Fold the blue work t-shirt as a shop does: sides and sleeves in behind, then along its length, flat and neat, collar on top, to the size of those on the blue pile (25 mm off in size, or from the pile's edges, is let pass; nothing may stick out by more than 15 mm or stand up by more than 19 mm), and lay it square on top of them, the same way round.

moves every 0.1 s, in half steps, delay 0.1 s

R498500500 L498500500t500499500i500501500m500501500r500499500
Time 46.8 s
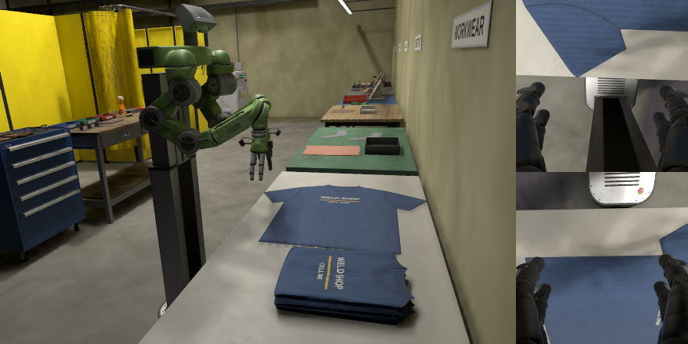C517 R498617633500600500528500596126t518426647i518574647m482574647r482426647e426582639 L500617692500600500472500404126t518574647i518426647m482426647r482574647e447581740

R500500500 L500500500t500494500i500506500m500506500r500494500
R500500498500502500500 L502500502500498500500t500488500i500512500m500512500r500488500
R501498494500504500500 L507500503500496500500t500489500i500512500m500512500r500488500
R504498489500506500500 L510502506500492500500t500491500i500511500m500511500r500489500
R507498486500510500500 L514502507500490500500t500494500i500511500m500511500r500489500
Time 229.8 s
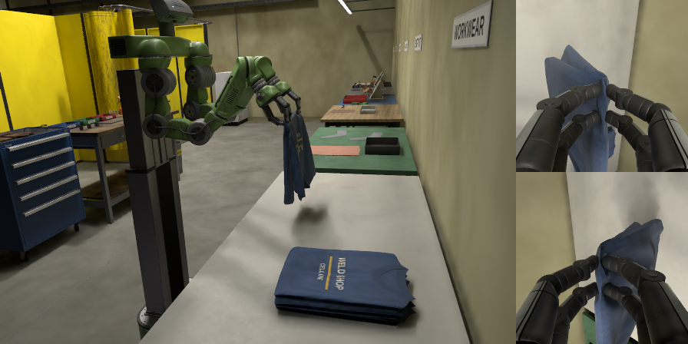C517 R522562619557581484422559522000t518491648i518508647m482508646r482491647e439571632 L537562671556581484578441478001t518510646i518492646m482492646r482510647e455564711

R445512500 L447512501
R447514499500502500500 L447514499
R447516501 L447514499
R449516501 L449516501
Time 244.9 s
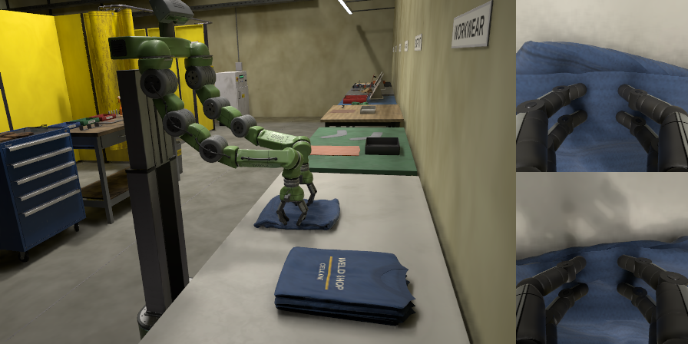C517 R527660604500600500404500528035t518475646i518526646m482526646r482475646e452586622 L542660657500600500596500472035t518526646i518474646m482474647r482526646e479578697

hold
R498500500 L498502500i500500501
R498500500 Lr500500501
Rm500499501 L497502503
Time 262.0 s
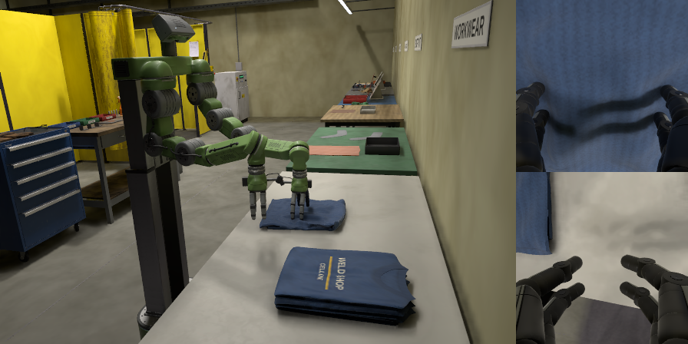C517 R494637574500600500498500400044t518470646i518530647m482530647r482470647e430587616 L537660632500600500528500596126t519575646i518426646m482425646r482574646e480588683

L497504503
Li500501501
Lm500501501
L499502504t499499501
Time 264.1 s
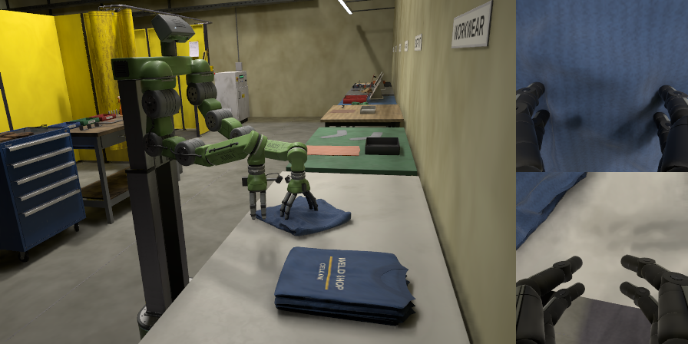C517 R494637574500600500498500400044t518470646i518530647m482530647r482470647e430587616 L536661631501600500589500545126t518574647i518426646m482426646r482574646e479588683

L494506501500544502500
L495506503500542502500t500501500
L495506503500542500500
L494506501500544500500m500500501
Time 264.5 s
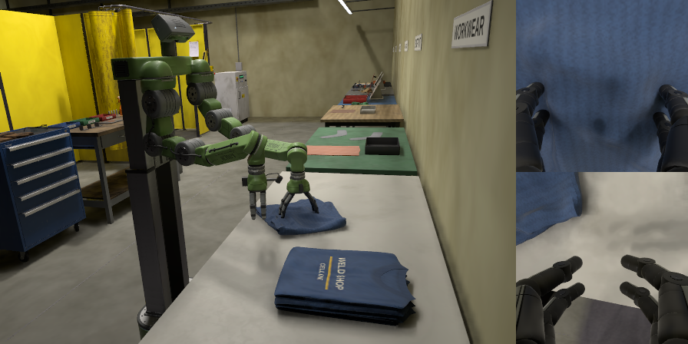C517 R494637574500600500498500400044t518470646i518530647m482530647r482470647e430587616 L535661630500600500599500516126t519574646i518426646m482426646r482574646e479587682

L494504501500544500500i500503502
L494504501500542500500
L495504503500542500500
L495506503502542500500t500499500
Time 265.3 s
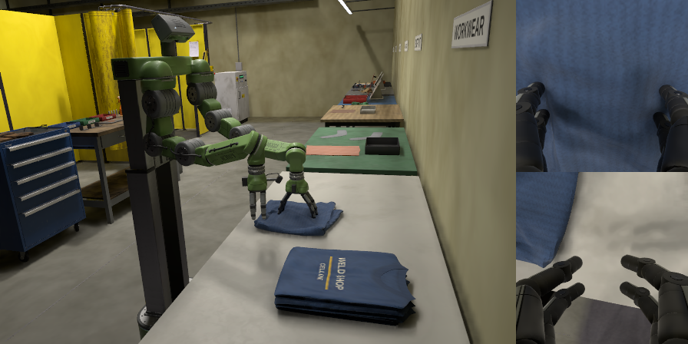C517 R494637574500600500498500400044t518470646i518530647m482530647r482470647e430587616 L534661629500600500591500458126t519574646i518426647m482426647r482574646e478587682

L495504503500542500500
L494504501500542500500
L494504501500542500500r500497501
L494504501500544500500t500499500i500502500
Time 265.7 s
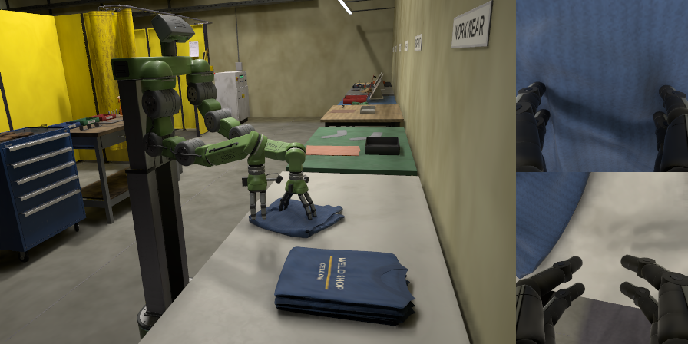C517 R494637574500600500498500400044t518470646i518530647m482530647r482470647e430587616 L533661629500600500575500433126t518574647i518427647m482426647r482575647e478586682

L494504501500544500500
L494504501500540500500t500499499r500497500
L494506501500538500500
L495506503500532500500r500498500
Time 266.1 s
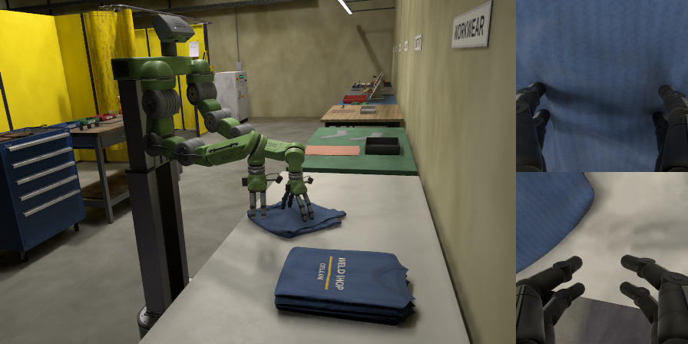C517 R494637574500600500498500400044t518470646i518530647m482530647r482470647e430587616 L533661629501600500552500415126t518573647i518427647m482426647r482573647e477586682

L495504503500526500500i500501501
L495504503500520500500t500501500
L497504503500514500500
Lr500499501
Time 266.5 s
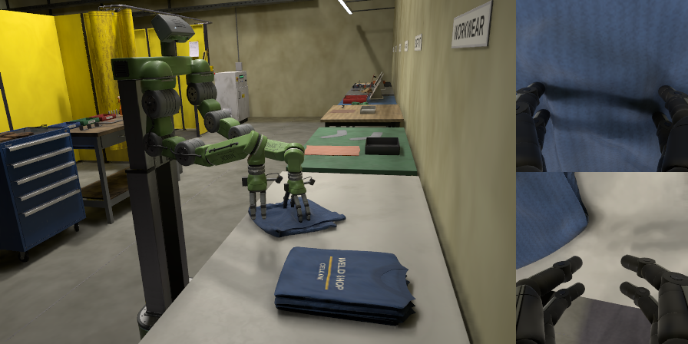C517 R494637574500600500498500400044t518470646i518530647m482530647r482470647e430587616 L532661628501600500535500406126t518573646i518426646m482426647r482573647e477586682

hold
L497504505
Lr500499500
hold
Lt501500500
hold
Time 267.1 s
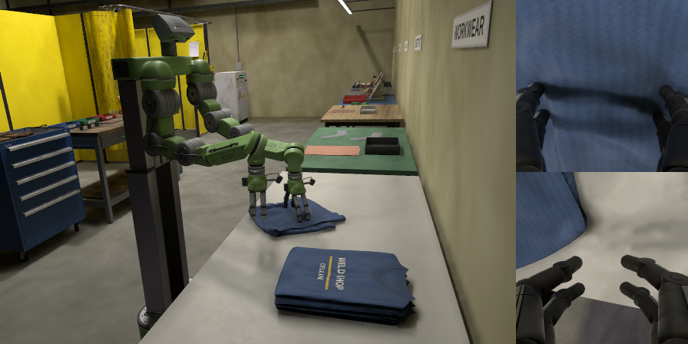C517 R494637574500600500498500400044t518470646i518530647m482530647r482470647e430587616 L532661628501600500533500406126t519574646i518426647m482426647r482574646e477586682

hold
hold
Lr500499501
Lm500499500
Lt500500501r500499501
hold
Lt499500500
Lt499500500m500501500
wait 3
Li500502500r500499500
hold
Lt500500499
hold
Li500502501
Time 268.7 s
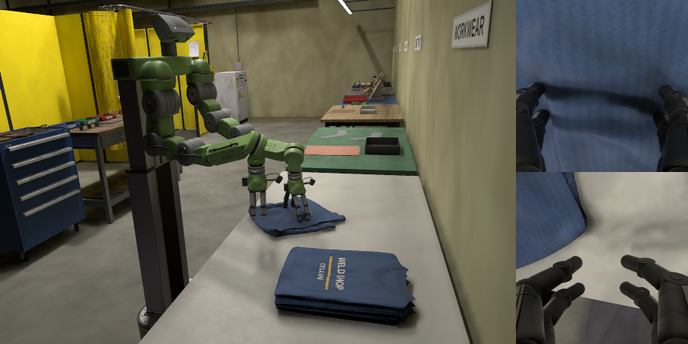C517 R494637574500600500498500400044t518470646i518530647m482530647r482470647e430587616 L532661628501600500533500406126t518574647i518426646m482426647r482574646e477586682

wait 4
Lt500499501
hold
hold
Li500502502
hold
hold
Li500502501
Lt501500500
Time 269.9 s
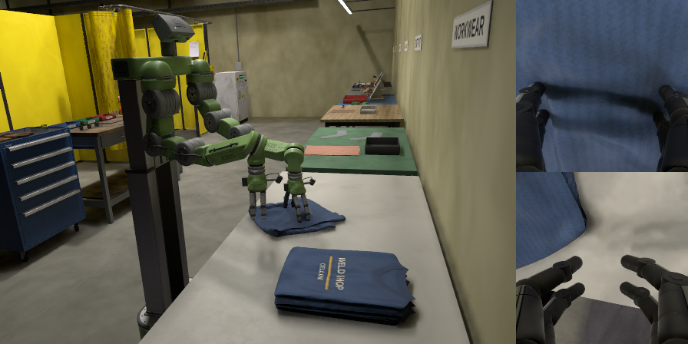C517 R494637574500600500498500400044t518470646i518530647m482530647r482470647e430587616 L532661628501600500533500406126t519574647i518426647m482426646r482574646e477586682

hold
Li500502500
Lm500501500
hold
hold
Lt499500500
hold
Lm500501501
hold
hold
hold
hold
Li500501500
hold
hold
Lr500499501
Li500502501
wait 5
Lt501500500m500501500
hold
hold
hold
Li500502501r500499500
hold
Lt499500500
hold
hold
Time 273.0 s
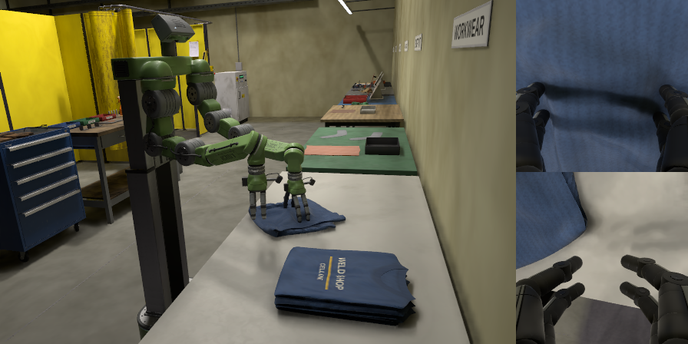C517 R494637574500600500498500400044t518470646i518530647m482530647r482470647e430587616 L532661628501600500533500406126t518574647i518426647m482426647r482574647e477586682

hold
Lm500501501
Li500501501
hold
hold
Li500502501
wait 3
Lm500501500
hold
L496504501
L493504497t501500500
L486504491
L481504486
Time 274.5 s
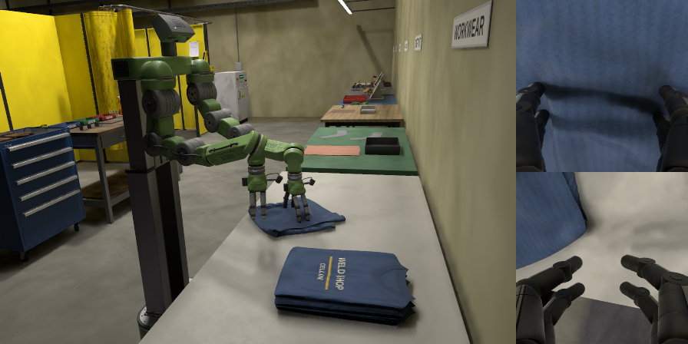C517 R494637574500600500498500400044t518470646i518530647m482530647r482470647e430587616 L532661628501600500533500406126t519574647i518426647m482426646r482574647e477586681

L477504480i500502500
L474504475
L472504475t499500500
L475504479
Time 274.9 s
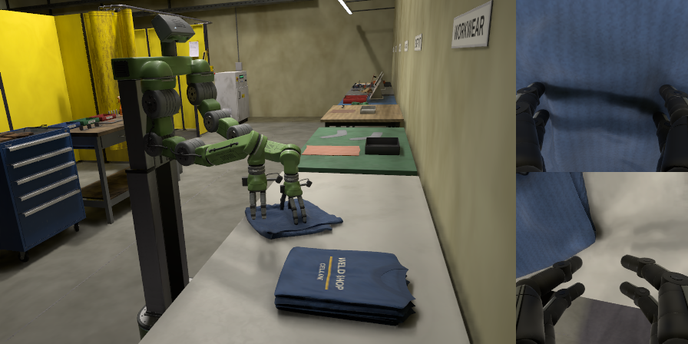C517 R494637574500600500498500400044t518470646i518530647m482530647r482470647e430587616 L528661623501600500533500405126t519574647i518426646m482426646r482574647e475585679

L480504484
L486504491m500502501r500500499
L489504496r500500499
Lr500501500
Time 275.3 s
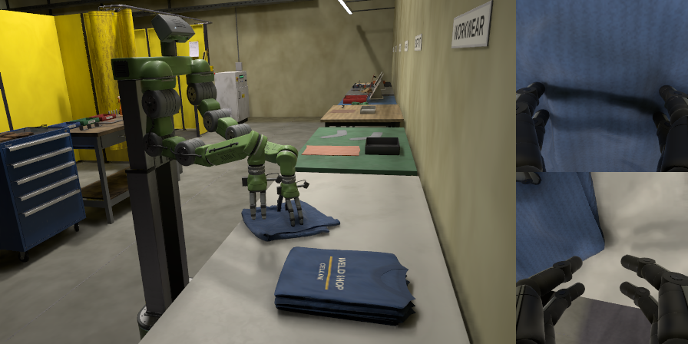C517 R494637574500600500498500400044t518470646i518530647m482530647r482470647e430587616 L525661619501600500533500405126t518574647i518426646m482425646r482574646e474585677

Li500502501r500500501
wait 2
Ri500499500m500499500r500502500 L497496507t500494500i500507500m500507500r500494500
Rt500506499i500490498m500490498r500510498 L498486511t500488500i500512500m500512500r500488500
Rt500502500i500498500m500497500r500503500 L500468516t500488500i500512500m500512500r500488500
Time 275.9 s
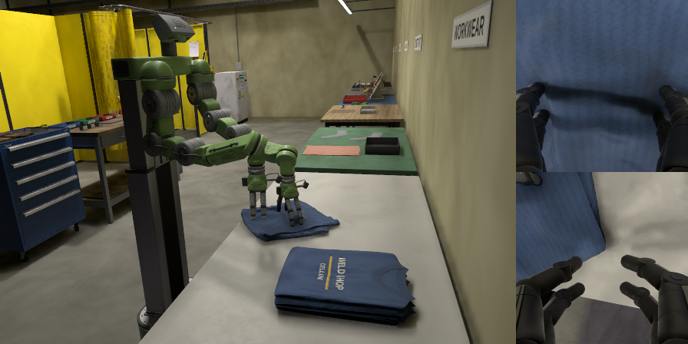C517 R494637574500600500498500400044t518470646i518530647m482530647r482470647e430587616 L524661619501600500532500405126t518573647i518427647m482427647r482573647e474585677

Rt500505499i500493499m500493498r500507498 L501452522t500490500i500512500m500511500r500489500
R499498506t500512497i500484496m500484495r500516495 L504440530500498500500t500493500i500512500m500511500r500489500
R500498510500498500500t500500501i500501501m500501501r500499501 L506436538t500495500i500512500m500511500r500489500
R505500513500496500500m500505502 L507438543500498502500t500495500i500512500m500511500r500489500
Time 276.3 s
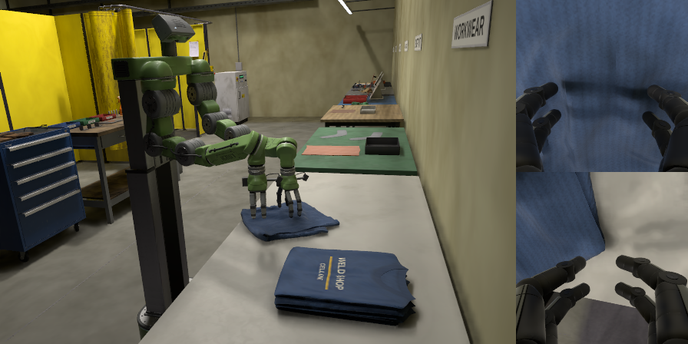C517 R494637574500600500498500400028t518477645i518521645m482521645r482479645e430587616 L525652623501600500533499406100t518559647i518443647m482442647r482559647e472586681

R508502519500494500500r500490503 L506446548502498502500t500494500i500512500m500511500r500489500
R512502526498492500500 L510460555t500493500i500512500m500512500r500489500
R514500534498490500500 L509474559502498500500t500492500i500512500m500512500r500489500
R517498539500490500500 L511486567500496502500t500491500i500512500m500512500r500488500
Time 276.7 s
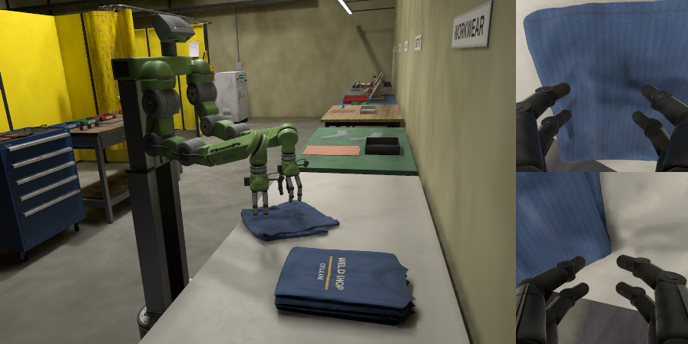C517 R496638578500600500502500400035t518474647i518525647m482525647r482475647e431587617 L527641632501600500534500406078t518552647i518457647m482455647r482545647e471586687

R520498545500488500500 L511494569t500491500i500505500m500511500r500488500
R523498548500488498500 L512500575t500491500i500505500m500505500r500495500
R526498552500488498500 L513500579502498500500t500490500i500504500m500504500r500495500
R527500558500488500500 L514498581i500501500m500501500r500499500
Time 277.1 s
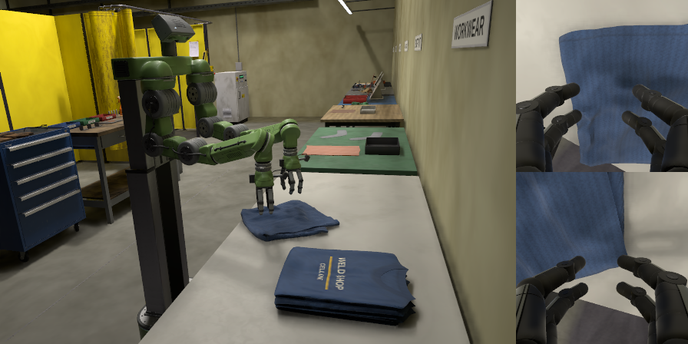C517 R501638586500600499511500401036t518474647i518526647m482525647r482474647e432588620 L529639647500600499536500407058t518541647i518467647m482468647r482533647e470588695

R528500563500488500500 L514498583502498500500t500491498i500515496m500516496r500483496
R531500567502488500500 L513500585500496502500t500498500i500501500m500501500r500498500
R533498568502488500500 L513500587t500497500i500504500m500503500r500496500
R534498570500488500500 L515500589i500494502m500494502r500507502
